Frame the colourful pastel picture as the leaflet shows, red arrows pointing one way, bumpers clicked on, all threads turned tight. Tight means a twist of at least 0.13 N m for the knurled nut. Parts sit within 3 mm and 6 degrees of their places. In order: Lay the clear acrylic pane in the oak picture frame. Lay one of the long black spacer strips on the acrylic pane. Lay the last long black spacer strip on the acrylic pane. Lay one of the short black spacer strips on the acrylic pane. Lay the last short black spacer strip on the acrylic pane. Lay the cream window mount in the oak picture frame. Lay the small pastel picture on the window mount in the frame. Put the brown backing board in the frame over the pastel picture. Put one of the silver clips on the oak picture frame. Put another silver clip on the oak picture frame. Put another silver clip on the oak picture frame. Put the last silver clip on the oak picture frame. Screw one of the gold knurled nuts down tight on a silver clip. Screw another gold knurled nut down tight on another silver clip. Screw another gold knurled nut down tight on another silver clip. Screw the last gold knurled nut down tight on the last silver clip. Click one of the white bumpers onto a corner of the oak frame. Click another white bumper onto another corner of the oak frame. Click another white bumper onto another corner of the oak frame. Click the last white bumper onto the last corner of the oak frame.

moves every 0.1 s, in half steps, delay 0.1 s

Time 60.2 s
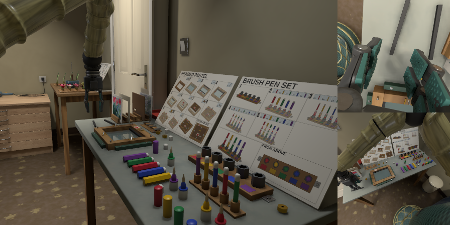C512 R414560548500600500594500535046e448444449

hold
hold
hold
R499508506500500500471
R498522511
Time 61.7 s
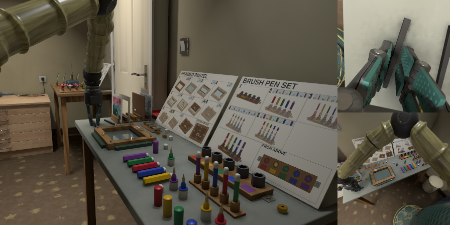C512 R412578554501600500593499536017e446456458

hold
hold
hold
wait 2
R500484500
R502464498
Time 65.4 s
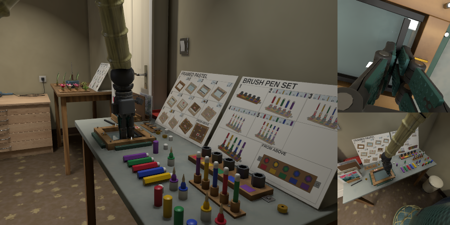C512 R462575486503600502546500411007e452420416

R502506502497500505510
R500502502498500502507
hold
hold
R500498500
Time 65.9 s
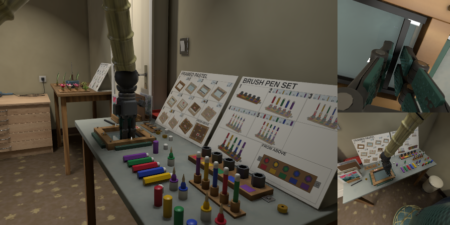C512 R463576486500600500546500411014e454422416

R500488500
R498480502
R489484522
R484496541
R488510536
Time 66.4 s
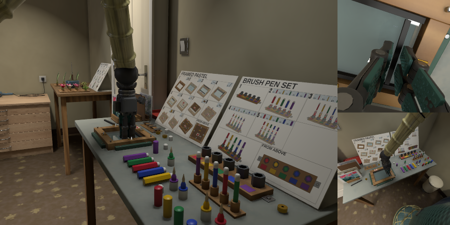C512 R462573489500600500546500411014e452421417

R495518517
R501512496
R508504485e512500486
R511500480
R511500478
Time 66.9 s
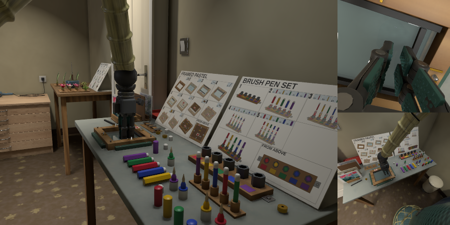C512 R462576491500600500546500411014e454423418

R506500485
R503500493
hold
hold
R500498498
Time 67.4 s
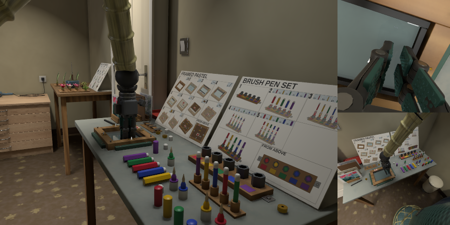C512 R463576488500600500546500411014e454422417

hold
R500500500
hold
hold
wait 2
R497500505
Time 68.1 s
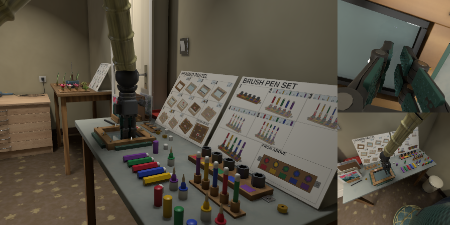C512 R463576488500600500546500411014e454422416

R495496507
R497482505
R499466504500498500500
R491448522500484500500
R477440544500466498532
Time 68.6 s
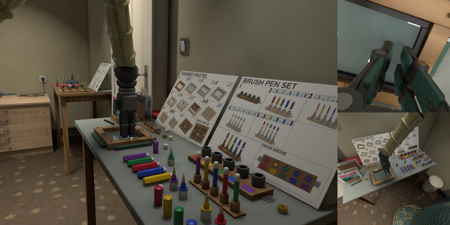C512 R462569491500600500551500414014e453420414

R461458575498444498500e506514515
R449482599495426497500e517540546
R446496610497420496500
R444496610497418496500
R442494610499418496500
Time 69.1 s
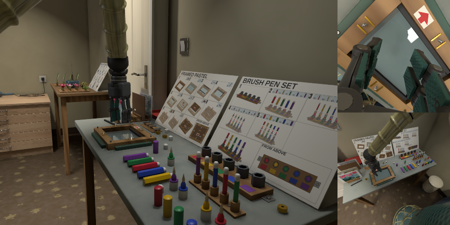C512 R449562517504600498593495464046e455428425

R443494612501416496500e502556566
R443496612501416496500e502560564
R444494608501420496500e496558563
R447494599504426497500
R455496586504436497500
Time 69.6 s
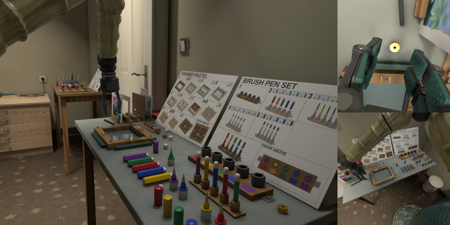C512 R434560547508600503591492540046e454444443

R469498562504454497500
R480498538504472499500
R491500518504486499500
R499500504502496500500
hold
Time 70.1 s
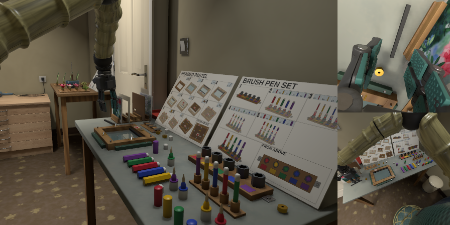C512 R429560557508599506578490561046e452449449

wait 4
R500498498
R502498498
hold
R500500500
R498500500
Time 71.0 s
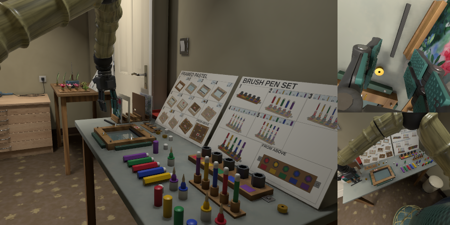C512 R430560556508599506578490561046e452449449

R496504503500500500471
R495514509e502516510
R495530517
R492548526
R492558526
